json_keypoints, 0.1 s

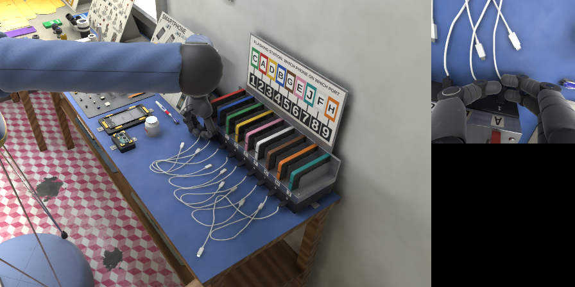R 768 -238 20, 4 -2 -100, -15 99 -3, 2, tips 0 -15 159, 15 5 159, -15 14 159. Base. Camera 107 -1206 1001, 45 60 -66, 81 -59 1
{"arm": {"points": [763.3, -235.1, 139.4, 770.0, -248.5, 19.8, 766.7, -227.0, 19.2], "thumb": [0.0, -14.8, 158.8], "index": [15.2, 5.1, 159.3], "middle": [-15.2, 13.9, 159.1]}, "base": [0.0, 0.0, 0.000]}

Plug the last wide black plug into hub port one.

{"arm": {"points": [765.5, -235.1, 139.4, 772.1, -247.6, 19.8, 769.1, -227.8, 19.3], "thumb": [0.0, -7.3, 154.0], "index": [15.2, 0.9, 156.3], "middle": [-15.2, 7.5, 156.7]}}
